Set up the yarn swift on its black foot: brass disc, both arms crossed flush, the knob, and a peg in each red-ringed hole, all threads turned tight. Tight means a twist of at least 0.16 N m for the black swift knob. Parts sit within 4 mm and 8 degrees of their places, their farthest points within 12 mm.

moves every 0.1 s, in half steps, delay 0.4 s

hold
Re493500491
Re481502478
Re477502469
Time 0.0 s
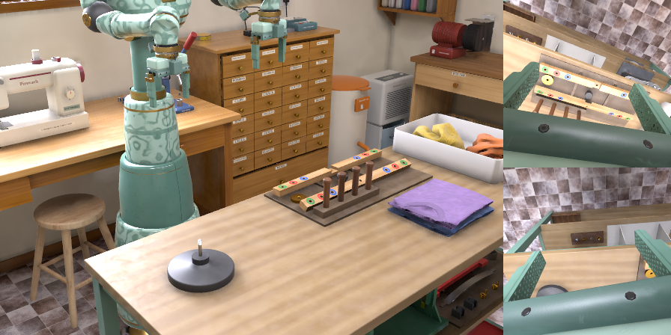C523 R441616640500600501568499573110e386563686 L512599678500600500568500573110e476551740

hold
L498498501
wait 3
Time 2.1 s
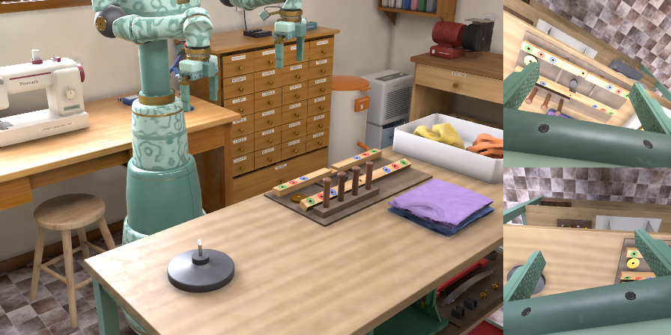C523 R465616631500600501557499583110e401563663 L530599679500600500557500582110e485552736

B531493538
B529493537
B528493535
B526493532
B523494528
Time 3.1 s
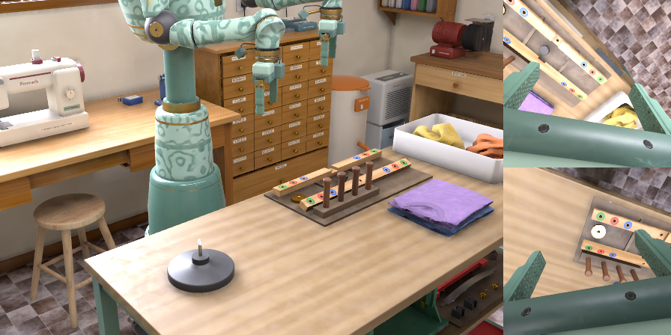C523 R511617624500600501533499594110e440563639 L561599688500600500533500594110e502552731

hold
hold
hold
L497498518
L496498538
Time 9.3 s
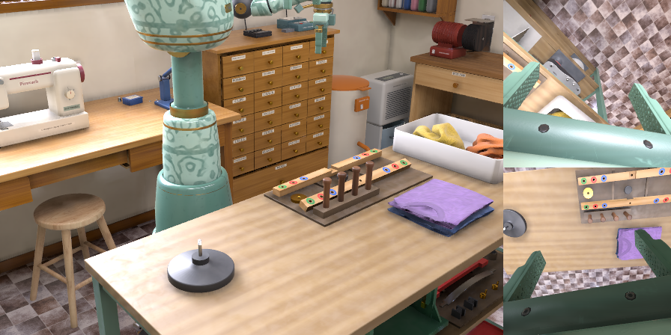C523 R531550620500600500568500573110e478484571 L563604752500600500528500596110e493565761

R498544501e500542500 L500544500e498546494
R500544500e500542500 L500544500e498546492
R500542500e500542500 L500542500e500546492
R500542500e500542500 L500542500e500546492
R500544500e502542499 L498542501e500546492
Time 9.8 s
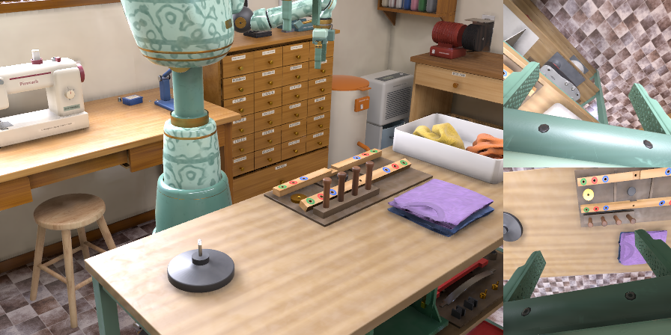C523 R531563620500600500568500573110e478495571 L563618751500600500528500596110e492577760

R498544501e502542499 L498544501e497546490
R498544501e502542499 L498544501e499544490
R500540500e502540499 L500542500e499544490
R500542500e502542499 L500544500e500544492
R500542500e502540499 L500542500e499544490
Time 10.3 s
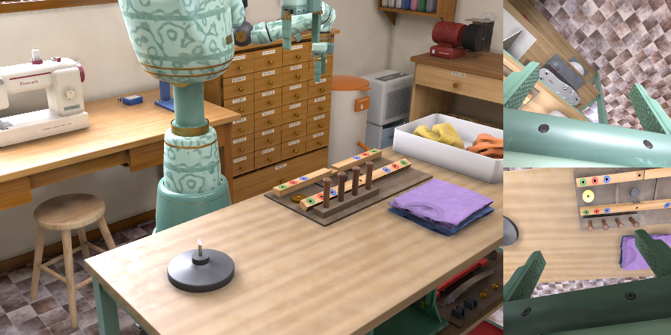C523 R531574620500600500568500573110e479506571 L563629751500600500528500596110e492589758

R498542501e502540499 L500540500e501544487
R500542500e502540499 L500540500e500544485
R498542501e501540498 L498542501e500544485
R500540500e501538498 L500540500e499544482
R498536501e501538498 L500538500e502544477
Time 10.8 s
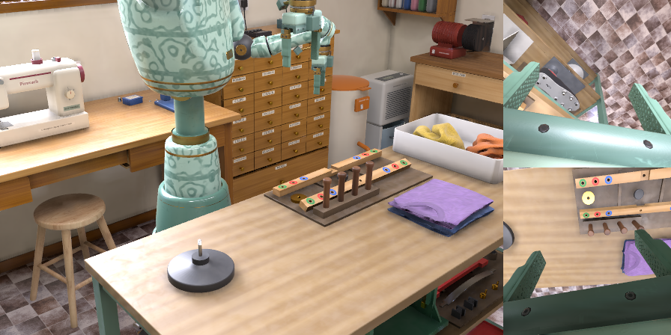C523 R531586620500600500568500573110e479517571 L563640751500600500528500596110e492600756

R498530501e501534498 L500530500e503544468
R500518500 L500518500e503530468
R500508500 L498508501e501512475
Le499500490
hold
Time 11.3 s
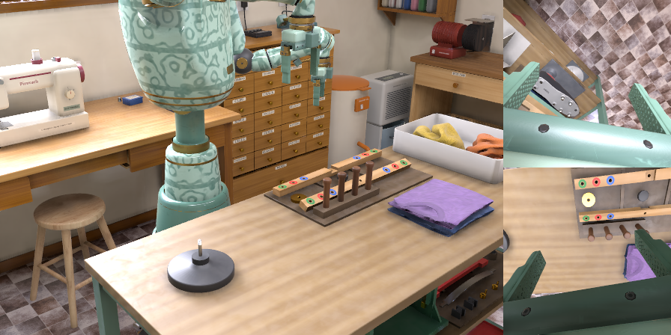C523 R531596620500600500568500573110e479527571 L563651751500600500528500596110e492612751

hold
hold
hold
R498506501 L500506500
R498514501e502510499 L500514500e499514498
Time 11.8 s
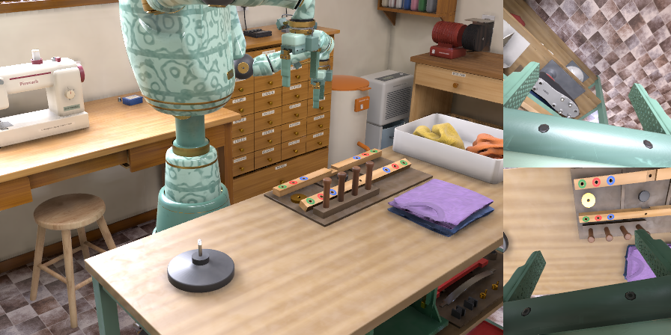C523 R531597620500600500568500573110e480530571 L562652752500600500528500596110e493616746

R498526501e502520499 L500526500e501528496
R500536500e504532499 L500536500e500540494
R502544499e503542497 L500544500e500544500
R500552500e505548496 L500552500e497546505
R498552501e505548496 L498552501e497546505
R498548501e505544496 L498548501e499546502
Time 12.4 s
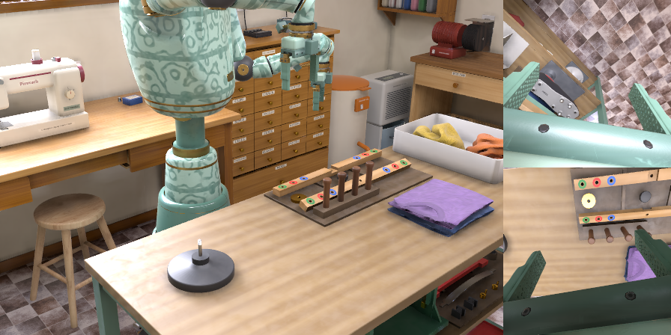C523 R531601620500600500568500573110e480532571 L562656752500600500528500596110e493618746

R500546500e505544496 L500546500e500546500
R500544500e505544496 L500544500e500546500
R500540500e505542496 L500540500e501544496
R500542500e505542496 L498542501e501544498
R500542500e505540496 L498542501e501544496
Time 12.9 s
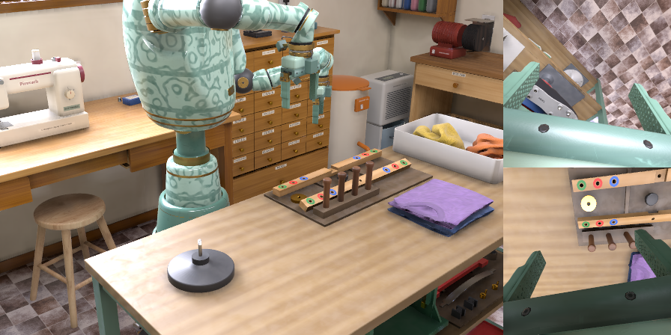C523 R531613620500600500568500573110e481544570 L562668752500600500528500596110e492630747

R498544501501500502500e505542496 L498544501e501546498
R498540501e505542495 L500540500e503546495
R500542500e505544495 L500542500e503546495
R501542502e507544494 L500542500e503546495
R501546502e507546494 L500546500e501546498
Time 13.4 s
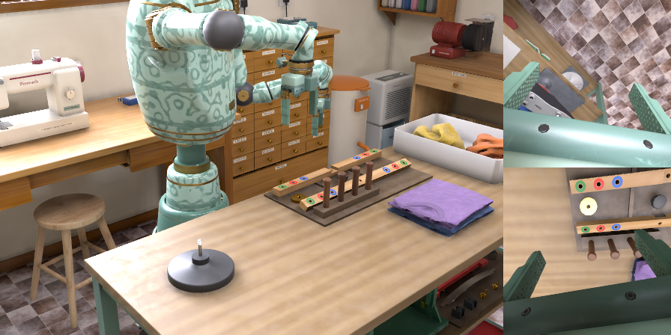C523 R531625620500600500568500573110e482555569 L562680752500600500528500596110e492642746

R500544500e507544494 L500544500e501546498
R500544500e505542495 L498544501e501546498
R498540501e505542495 L498542499e501546496
R498540501e506542492 L499542498e503546495
R500540500e506542492 L500540500e503546495
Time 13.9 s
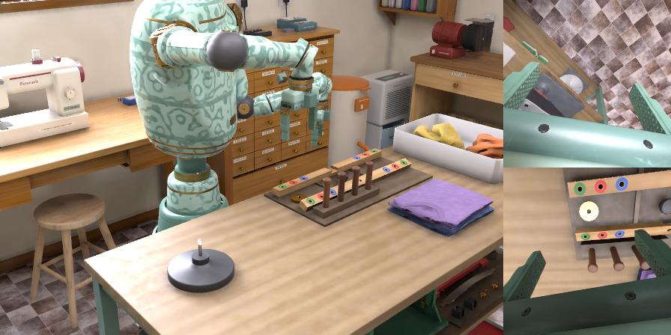C523 R531636620499600500568501573110e484566568 L563691752500600500528500596110e493654745

R500538500e506540492 L500536500e504546491
R498530501e504536493 L500530500e506544484
R498518501499500498500e503524495 L500518500e506530486
Re499508498 Le503514495
hold
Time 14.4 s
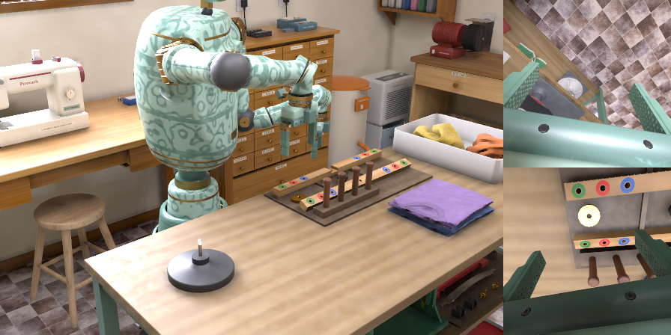C523 R531647620499600500568501573110e486577566 L563702751500600500528500596110e493666744

hold
hold
L500502500
R498502501500500500460
R498514501500498500460
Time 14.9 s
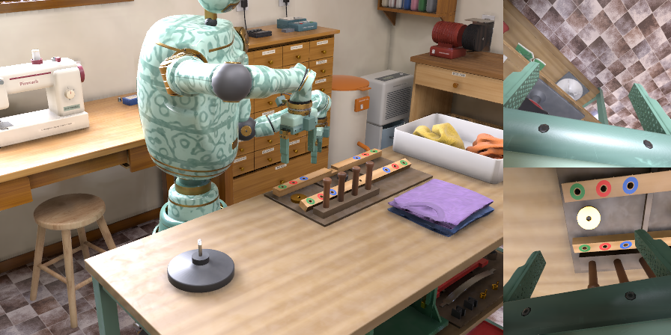C523 R531651620500600500568500573110e486582565 L563706751500600500528500596110e494672742

R498534501500494500460
R501560502500490500500
R500580500500486500500
R498574501502486499500
R498556501502490499500
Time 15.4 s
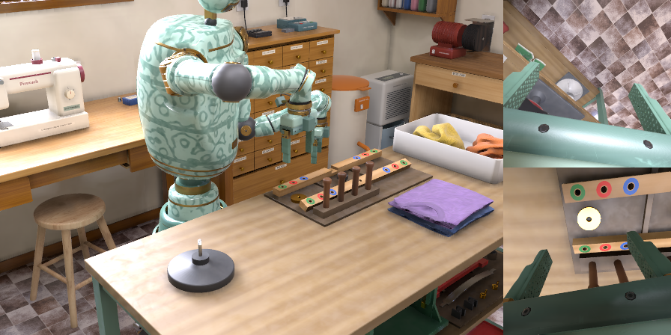C523 R531652620500600500568500574078e486583565 L563706751500600500528500596110e494672742

R498530501500494500500
hold
hold
hold
R504508499
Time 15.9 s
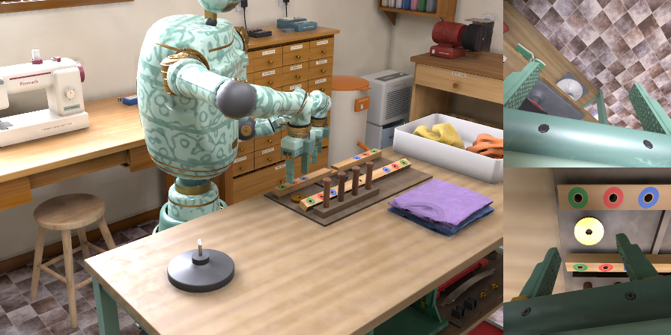C523 R531669621500600501560500580069e489593565 L563706751500600500528500596110e494672742

R508520498
R508538498
R504548499
R502548499499500498500
R500540500
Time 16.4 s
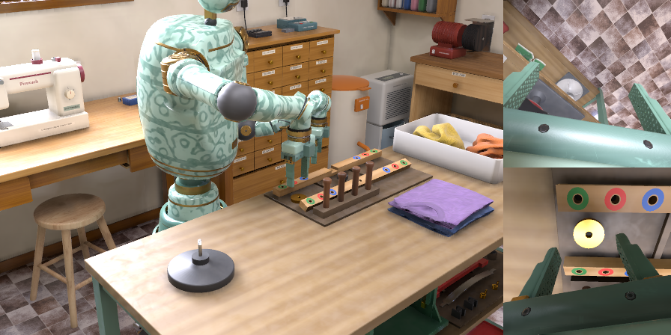C523 R531672620500600500559500581069e489594565 L563706751500600500528500596110e494672742

R500530500
R498522501
R498512501
hold
hold
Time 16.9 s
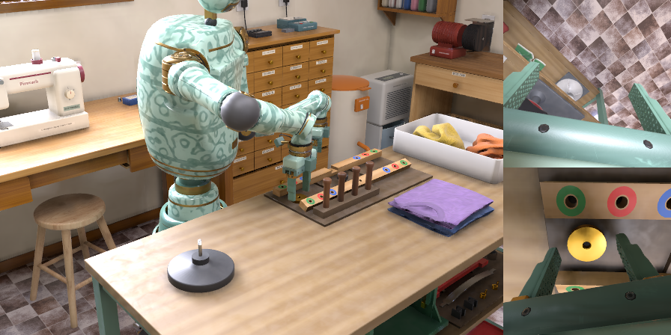C523 R532683620500600500559500581069e491600567 L563706751500600500528500596110e494672742

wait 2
R500498500500500500460
R500500500500500500460
R500500500500500500460
R500500500500500500490
R500490500500500500490
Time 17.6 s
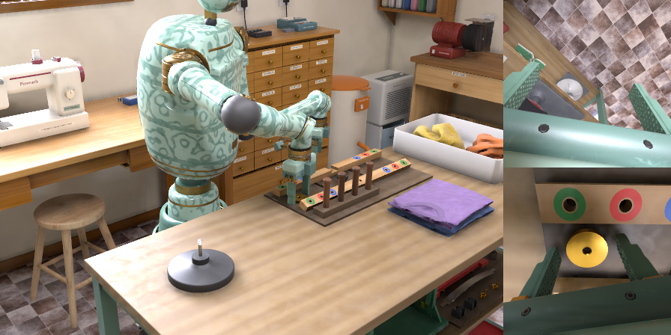C523 R532685620500600500559500581066e491602567 L563706751500600500528500596110e494672742

R500474500500500500490
R498450494500498500500
R496424485500496500500
R495410468500494500500
R494408448500494500500
R492422427501494502500
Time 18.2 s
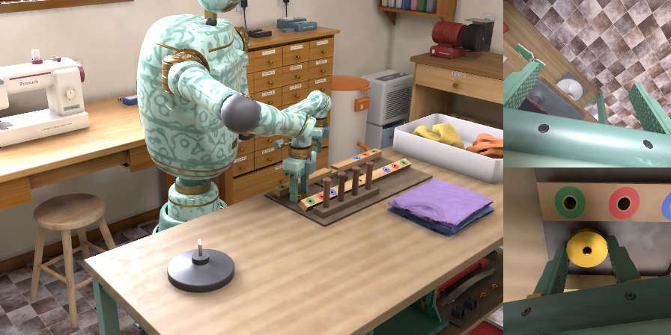C523 R533683620500600500559500581046e491601567 L563706751500600500528500596110e494672742

R487436410501494502500
R480454400500494500500
R475468395498492501500
R470480392498492501500
R464490394499494502500
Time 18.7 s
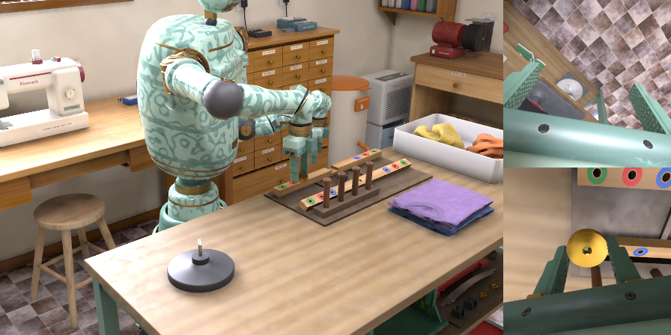C523 R531662610501600501555499583046e479590561 L563706751500600500528500596110e494672742

R458496393500494500500
R450498398500494500500
R445500401498494501500
R440500405498494501500
R435500408498494501500
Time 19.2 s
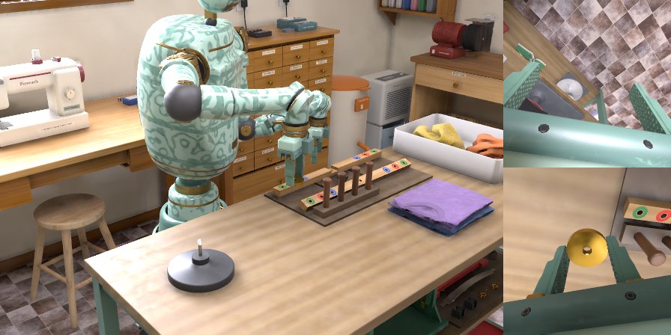C523 R525655583500600501550499587046e458591556 L563706751500600500528500596110e494672742

R430500412498494501500
R425500417499494502500
R420500423501494502500
R415502426500494500500e437520520 Le501500502
R412502431500494500500
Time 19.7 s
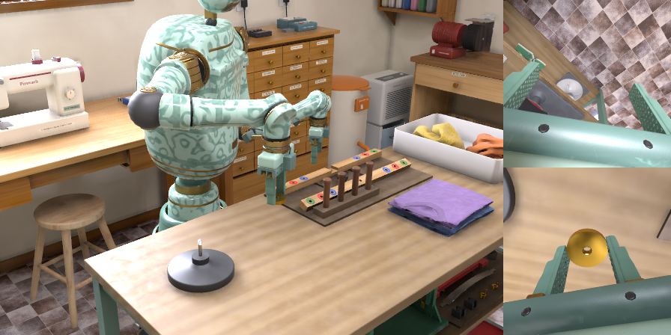C523 R511655558501600501545499589046e437595556 L563706751500600500528500596110e494672742

R411504436498494501500
R411508442498494501500
R425510455
R446512470501496502500e474514518
R470510483
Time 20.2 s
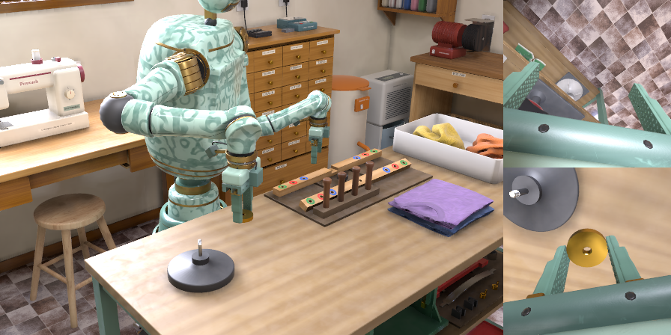C523 R490655537501600501540499592046e421599561 L563706751500600500528500596110e494672742

R488504493
hold
hold
hold
hold
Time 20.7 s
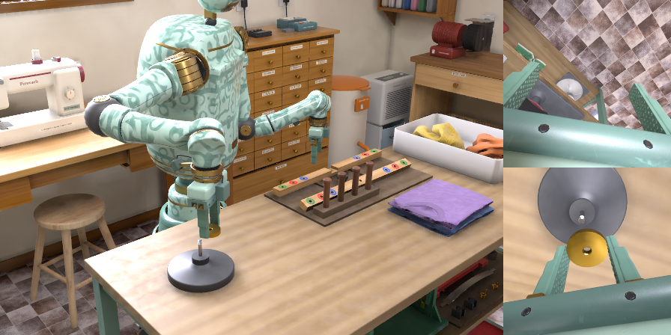C523 R473658527500600501536499593046e412602566 L563706751500600500528500596110e494672742

R501498502
hold
R501498502
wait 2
R487504506
R476510511
R470516513
R476520511
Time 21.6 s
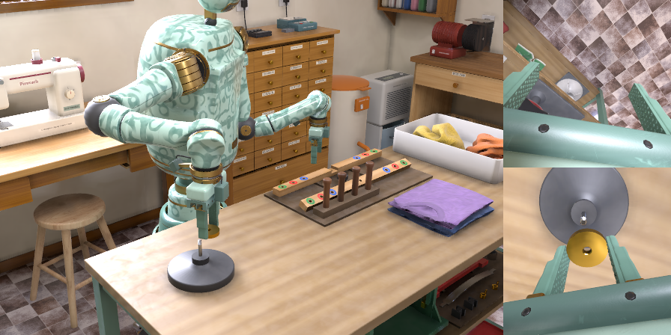C523 R473658527500600501536499593046e412602566 L563706751500600500528500596110e494672742

R488518508
R495514504
R498510501
R500512500
R500516500
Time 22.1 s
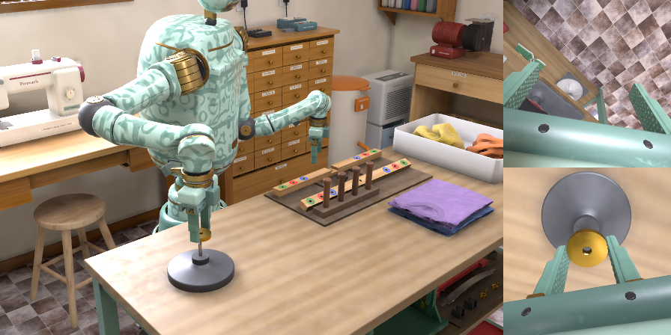C523 R468662529500600501536499593046e407603569 L563706751500600500528500596110e494672742

R500520500e501510502
R500526500
R500530500
R500528500
R501522502
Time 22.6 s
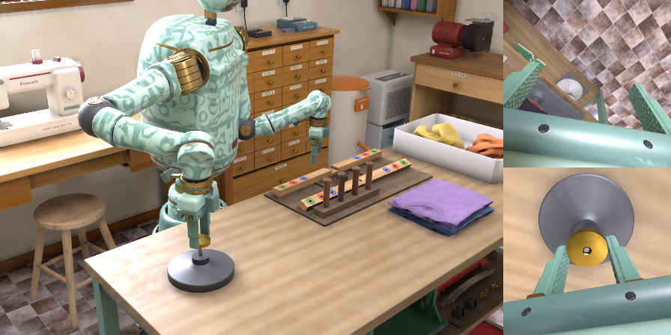C523 R467666529500600501536499593046e407604569 L563706751500600500528500596110e494672742

R501516502
R501510502
hold
hold
R500502500500500500514
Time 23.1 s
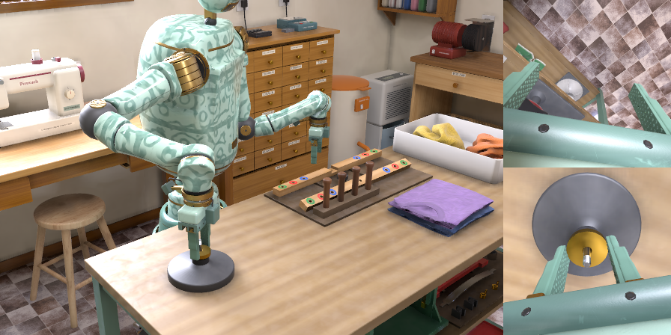C523 R467673529500600501536499593046e408605569 L563706751500600500528500596110e494672743

hold
hold
hold
R498496501
R498482501
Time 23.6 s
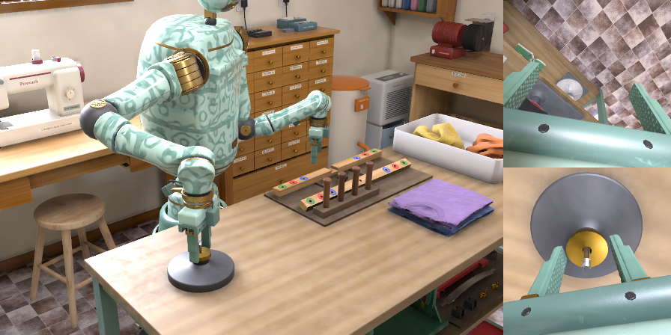C523 R467674529500600500536500593060e408605568 L563706751500600500528500596110e494672743

R501468502e495502504
R501450502
R504436507500496500500
R515442525500492500500
R534456548500488500500e503492497
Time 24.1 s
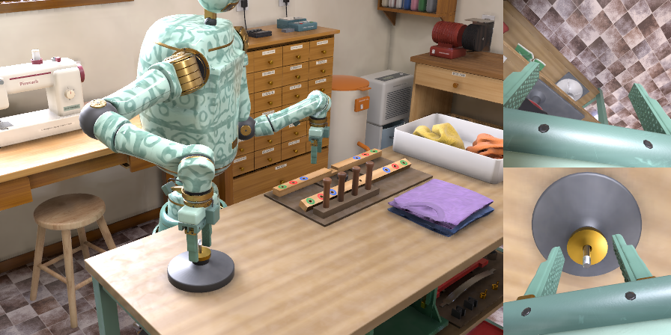C523 R467672529500600501536500593060e408605569 L563706751500600500528500596110e494672743

R551470571500484500500e512494490
R563480584500482500500e521492486
R565488590502482499500e529488479
R567492591502482499500e539486477
R568496593502480499500e548484472
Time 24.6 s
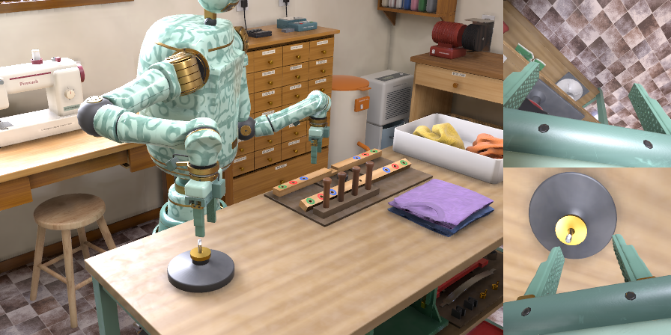C523 R472659536500600500530500595060e407603569 L563706751500600500528500596110e494672742

R568498595500480500500e560484471
R568498593500480500500
R568498593502480499500
R568500593502480499500
R568500593502480499500
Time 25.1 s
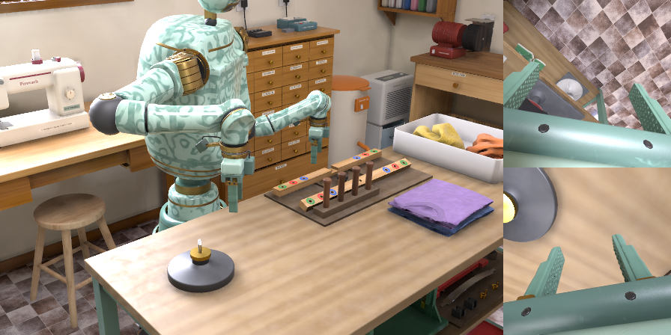C523 R489657559500600500514500599060e415600564 L563706751500600500528500596110e494672742

R568500595501480498500
R568498595501480498500e616476492
R568498595500480500500
R569498591500482500500
R570500593502482499500
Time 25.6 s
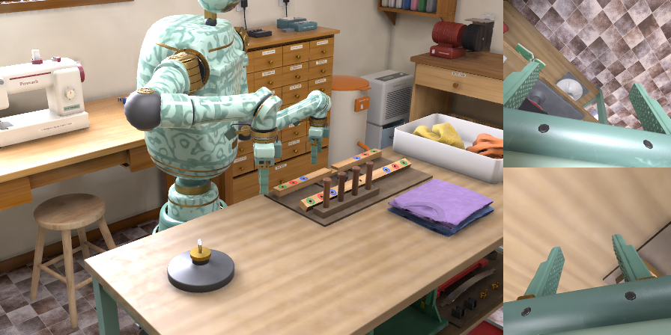C523 R507657583499600500496500600060e437595556 L563706751500600500528500596110e494672742

R570498593501480498500
R568498593501480498500
R568498593501480498500
R570500593502480499500
R570498593500480500500
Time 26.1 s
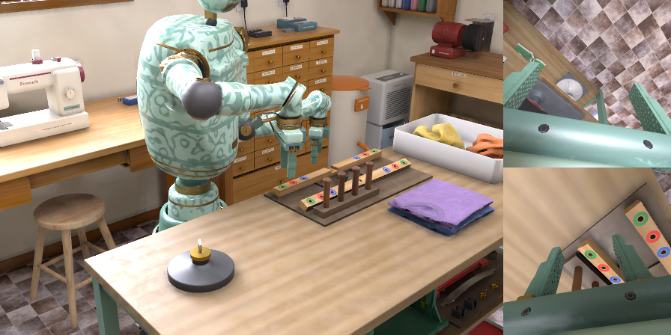C523 R524657607499600500479500598060e469590558 L563706751500600500528500596110e494672742

R570498595499480498500
R570500595501480498500
R570502593501482498500
R570506593501482498500
R570512593501480498500
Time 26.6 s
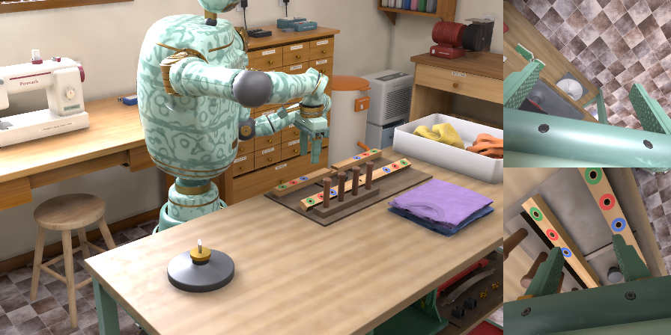C523 R542657631499600499461500592060e498588572 L563706751500600500528500596110e494672742

R567520591501480498500
R562536580499480498500
R552550568499482498500
R535552544499486498500
R518542520501492498500
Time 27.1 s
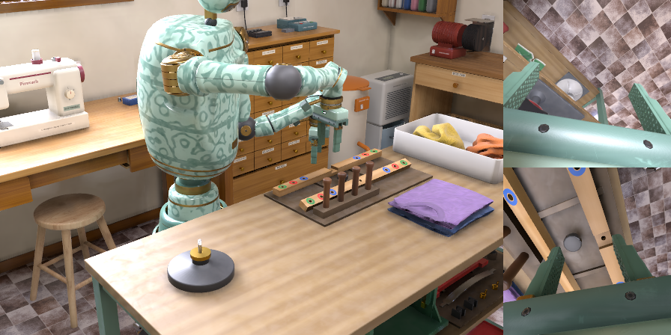C523 R559659655500600500446500584060e518590594 L563706751500600500528500596110e494672742

R507524504501496498500
hold
hold
hold
R498514499
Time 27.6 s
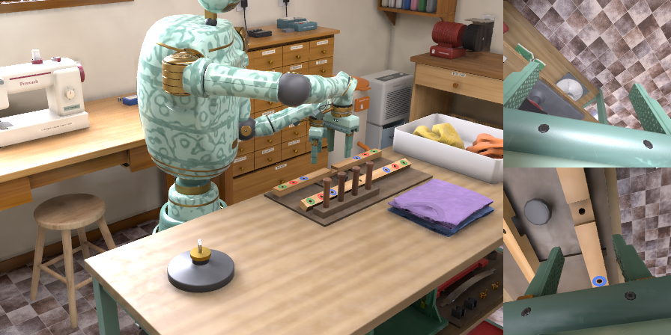C523 R568670668500600500436500577060e525600611 L563706752500600500528500596110e494672742

R496530499
R496546499
R498550501
R500544500
R500530500
R500516500
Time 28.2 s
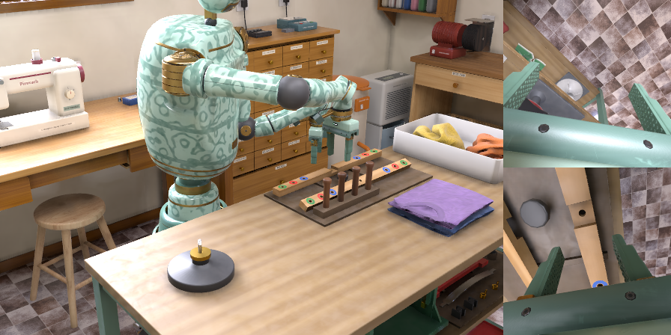C523 R568673668500600500436500577060e525603611 L563706751500600500528500596110e494672742

hold
hold
R498498501
R498498501500500500460
R500498500500500500460
